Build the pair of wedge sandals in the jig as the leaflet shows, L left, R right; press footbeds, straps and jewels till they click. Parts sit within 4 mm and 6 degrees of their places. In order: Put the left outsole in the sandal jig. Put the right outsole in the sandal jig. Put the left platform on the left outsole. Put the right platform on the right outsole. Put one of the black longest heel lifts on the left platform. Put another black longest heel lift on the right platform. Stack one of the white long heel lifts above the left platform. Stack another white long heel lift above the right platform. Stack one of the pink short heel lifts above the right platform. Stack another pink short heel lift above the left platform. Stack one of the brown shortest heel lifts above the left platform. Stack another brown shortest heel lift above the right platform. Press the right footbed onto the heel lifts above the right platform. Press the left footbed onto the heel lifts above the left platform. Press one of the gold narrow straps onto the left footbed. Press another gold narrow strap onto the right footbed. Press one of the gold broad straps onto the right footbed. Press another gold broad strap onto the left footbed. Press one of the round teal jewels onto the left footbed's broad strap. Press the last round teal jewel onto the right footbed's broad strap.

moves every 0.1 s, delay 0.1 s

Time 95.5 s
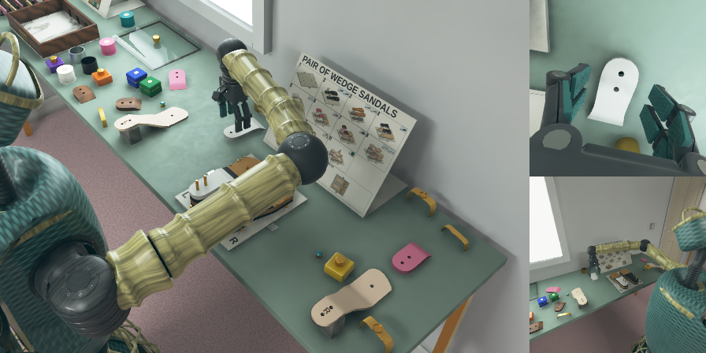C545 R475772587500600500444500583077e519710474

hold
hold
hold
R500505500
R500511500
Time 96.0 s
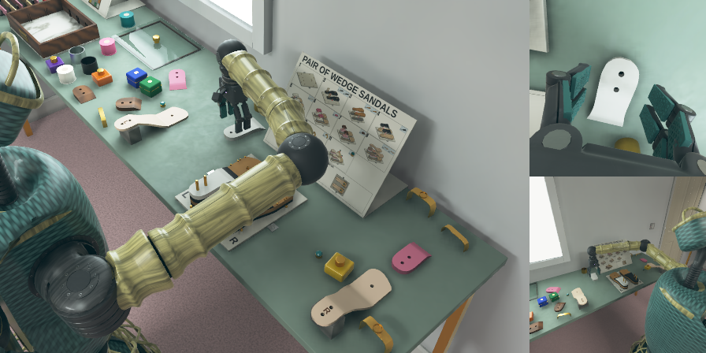C545 R475772587500600501444500583077e519710474

R499516500
R499516500500500501500e502511500
R498514501e501511501
R499511501e501508500
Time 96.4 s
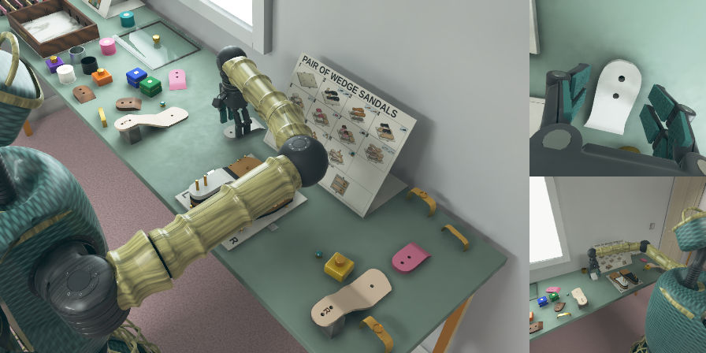C545 R475778587500600501444500583077e519713474

R499508500
R500506500
R500504500
hold
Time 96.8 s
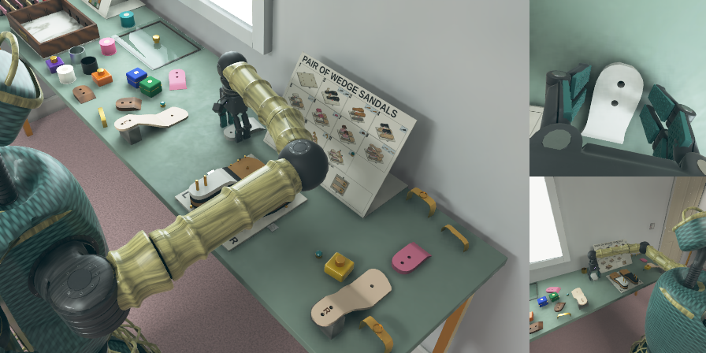C545 R475782587500600500444499583077e519715475

R500500500500500500488
hold
hold
hold
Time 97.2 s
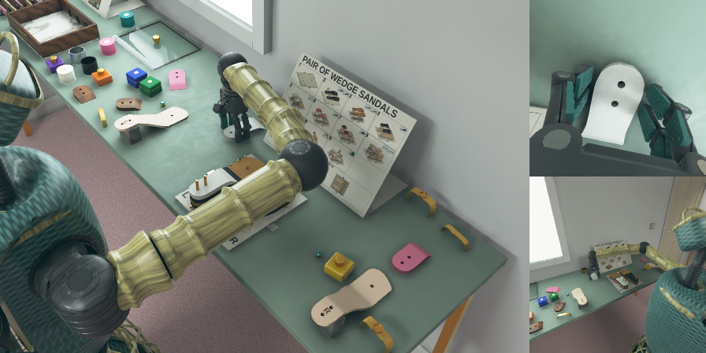C545 R475783587500600500444499583065e519715475

R499500500500500500481
hold
hold
hold
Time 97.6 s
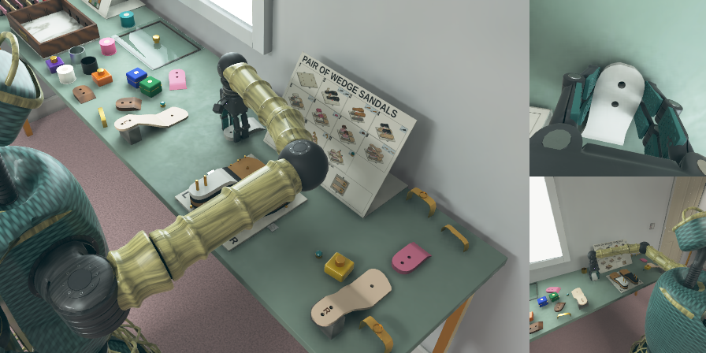C545 R475783587500600500444499583057e519715475

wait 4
R501500499
hold
hold
hold
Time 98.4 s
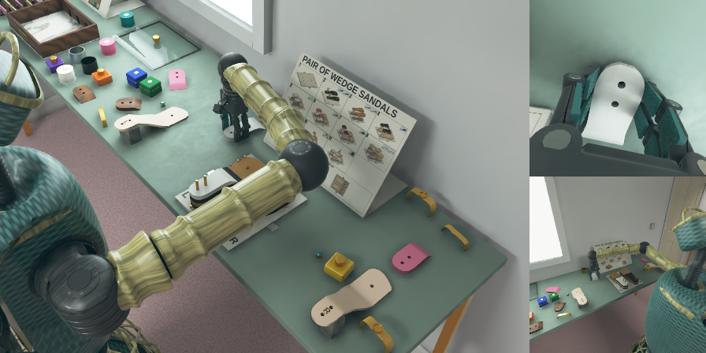C545 R475783587500600500444499583057e520715475

R500493500
R500483499
R499470496e501486495
R499461489e504481489
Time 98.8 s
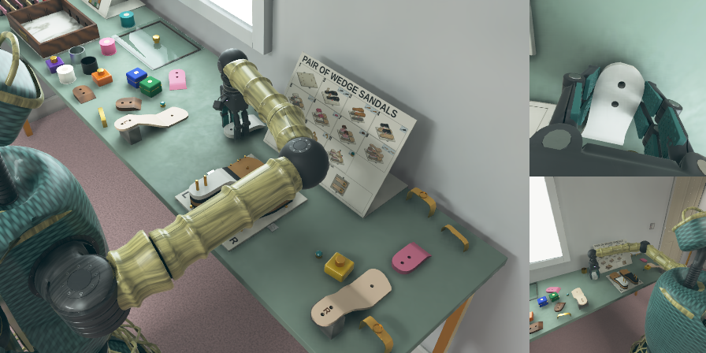C545 R475778586500600500444499583057e520713474

R500459475e510479479
R501462462e516480469
R501471451500499500500e520484461
R501479446e521488457
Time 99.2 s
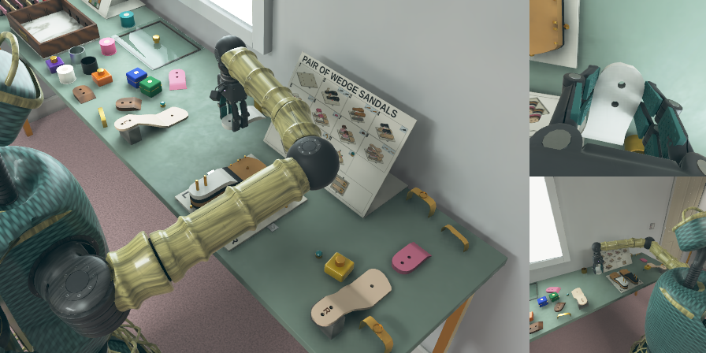C545 R475760571500600502443499582057e526703460

R501487443499498500500e521493455
R501491442e519495455
R501495441498498501500e518497453
R501498441498497501500e517500452
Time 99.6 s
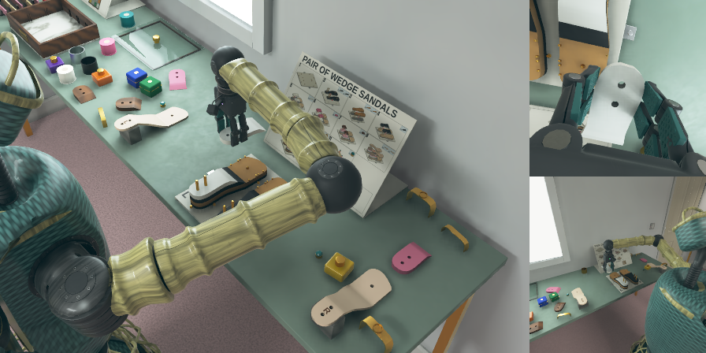C545 R475755549500600502442499581057e533700445

R502499441499497500500e515500450
R501500440499498500500e513502449
R501500441499498501500e511504449
R501501441499497501500e509505448
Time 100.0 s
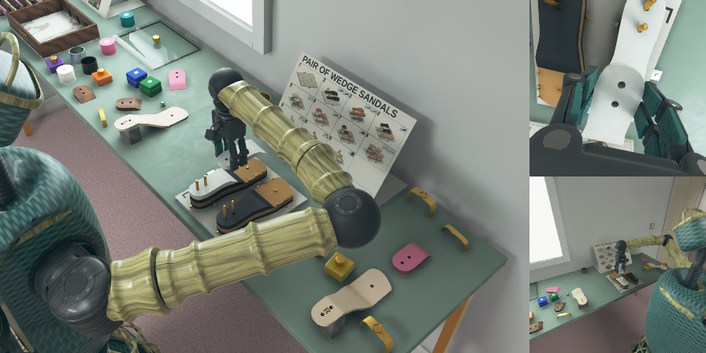C545 R475755520500600502438499579057e540701417

R500501445498497500500e507504451
R500501448498498500500e504505454
R500500457e503506459
R501500465
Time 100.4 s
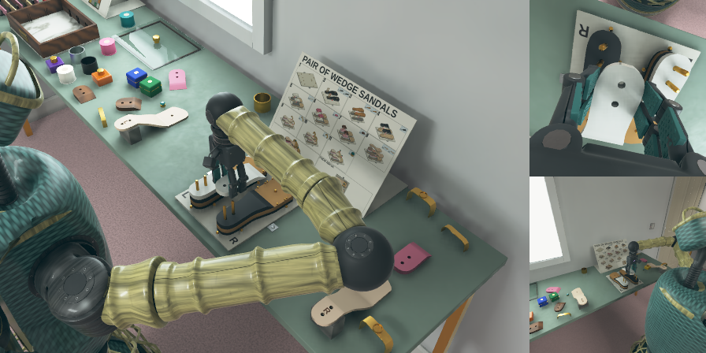C545 R475755497500600501436499577057e542703396

R500502477499499500500
R500504486
R500503494
hold
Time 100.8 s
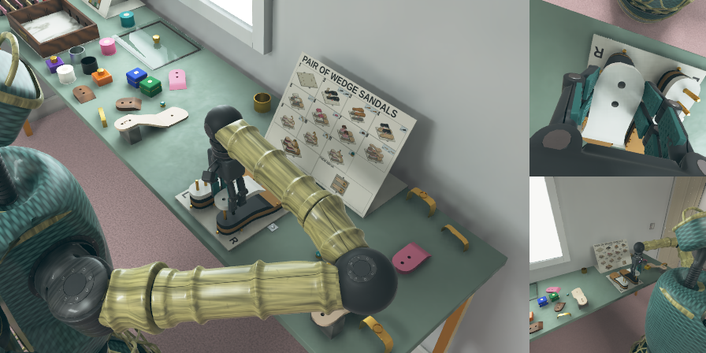C545 R475756490500600500435500576057e541704389

hold
hold
hold
R499503501
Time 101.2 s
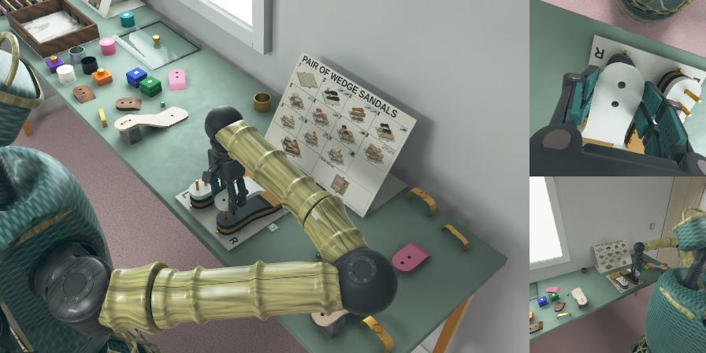C545 R475756490500600500435500576057e541704389

R499506502501501500500
R499507502
R499508501
R499509500500500501500
